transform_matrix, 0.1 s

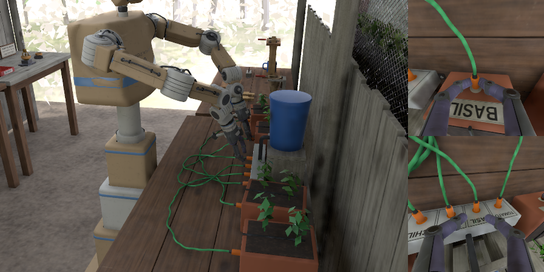R 507 -81 99, 37 25 -89, 3 96 28, 33, tips 0 -25 146, 0 24 146. L 520 179 58, 35 -13 -93, -1 99 -14, 8, tips 0 11 145, 0 -13 146. Base. Camera 586 -1469 809, -15 90 -41, 99 17 0
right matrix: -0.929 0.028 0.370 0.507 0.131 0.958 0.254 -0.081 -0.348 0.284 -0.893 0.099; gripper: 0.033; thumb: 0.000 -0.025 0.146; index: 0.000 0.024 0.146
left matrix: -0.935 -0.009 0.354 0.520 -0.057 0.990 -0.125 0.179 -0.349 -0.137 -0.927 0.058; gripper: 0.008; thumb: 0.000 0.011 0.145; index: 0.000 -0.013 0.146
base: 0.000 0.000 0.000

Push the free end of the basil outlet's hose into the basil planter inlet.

right matrix: -0.929 0.028 0.369 0.507 0.130 0.958 0.254 -0.081 -0.347 0.284 -0.894 0.099; gripper: 0.032; index: 0.000 0.025 0.146
left matrix: -0.931 -0.013 0.365 0.529 -0.062 0.990 -0.123 0.180 -0.359 -0.137 -0.923 0.060; gripper: 0.000; thumb: 0.000 -0.022 0.123; index: 0.000 0.035 0.109
